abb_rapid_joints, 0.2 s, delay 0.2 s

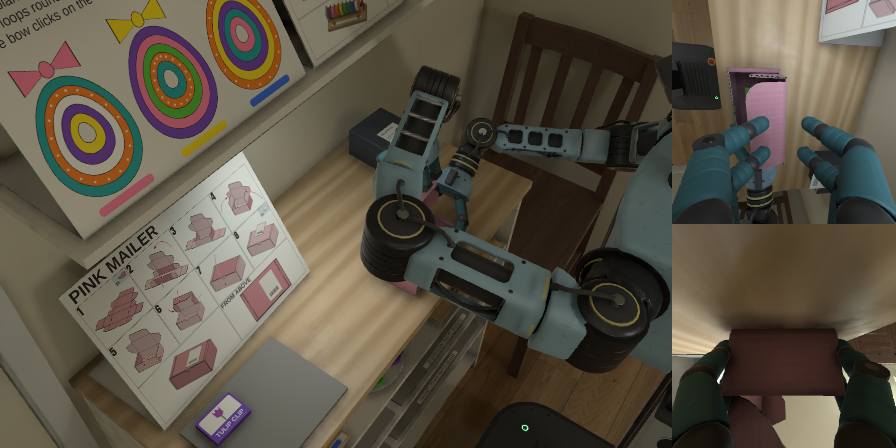R joints 26 36 -37 91 -86 69 18, 461 -68 37, -3 82 -58, -100 -4 -1, 101, tips 19 -59 133, 19 58 133, -19 59 132, -19 -61 132. L joints 97 17 -88 90 -93 92 76, 493 10 214, 18 1 -98, 98 5 18, 32, tips 18 26 130, 19 -23 130, -19 -23 130, -19 23 130. Torso joints 703. Base. Camera 46 809 1066, 41 -54 -73, -80 -60 -1
T_ROB_R: MoveAbsJ [26.0,36.1,-37.4,91.0,-86.0,68.6,18.5], vmax, fine, tool0;
T_ROB_R: g_MoveTo 101.4;
T_ROB_R: Set_thumb [18.7,-59.5,132.5];
T_ROB_R: Set_index [18.6,58.2,132.7];
T_ROB_R: Set_middle [-18.6,58.7,132.3];
T_ROB_R: Set_ring [-18.6,-61.4,131.6];
T_ROB_L: MoveAbsJ [96.8,17.2,-87.5,90.1,-93.4,92.0,75.7], vmax, fine, tool0;
T_ROB_L: g_MoveTo 32.2;
T_ROB_L: Set_thumb [18.5,25.6,130.2];
T_ROB_L: Set_index [18.6,-22.9,129.6];
T_ROB_L: Set_middle [-18.6,-22.8,129.8];
T_ROB_L: Set_ring [-18.6,23.0,129.8];
Set_torso [703.3];
Set_base [0.0,0.0,0.0];

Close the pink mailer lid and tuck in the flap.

T_ROB_R: MoveAbsJ [25.8,35.8,-37.4,90.4,-85.7,68.6,17.7], vmax, fine, tool0;
T_ROB_R: g_MoveTo 86.8;
T_ROB_R: Set_thumb [18.5,-23.4,135.5];
T_ROB_R: Set_index [17.6,3.4,129.6];
T_ROB_R: Set_middle [-19.6,19.0,134.2];
T_ROB_R: Set_ring [-19.6,-26.2,135.6];
T_ROB_L: MoveAbsJ [96.1,16.4,-87.4,86.7,-92.3,92.1,73.1], vmax, fine, tool0;
T_ROB_L: g_MoveTo 40.1;
T_ROB_L: Set_thumb [18.5,28.0,131.4];
T_ROB_L: Set_index [18.6,-28.3,130.8];
T_ROB_L: Set_middle [-18.6,-28.2,131.0];
T_ROB_L: Set_ring [-18.6,28.6,130.8];
Set_base [0.0,0.1,0.0];
